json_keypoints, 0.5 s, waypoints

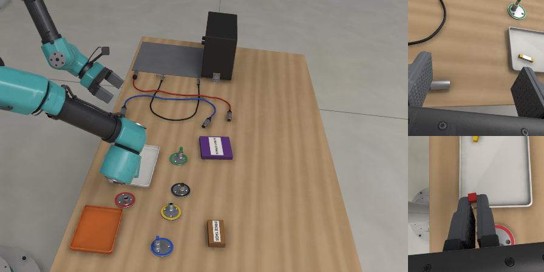R 631 -196 93, 3 73 -68, 99 -13 -10, 7. L 604 141 135, 80 -32 -51, -34 -94 5, 94. Camera 636 -1131 949, 18 77 -62, 98 -16 9
{"right": {"points": [627.0, -284.1, 175.2, 617.4, -194.6, 94.7, 644.0, -198.3, 92.0]}, "left": {"points": [508.0, 179.3, 195.4, 585.0, 87.8, 137.5, 623.6, 195.0, 131.9]}}

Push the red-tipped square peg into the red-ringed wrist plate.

{"right": {"points": [548.8, -310.7, 155.6, 602.0, -226.2, 88.3, 617.4, -239.0, 87.4]}, "left": {"points": [507.9, 179.2, 195.5, 585.0, 87.8, 137.5, 623.5, 195.0, 131.9]}}
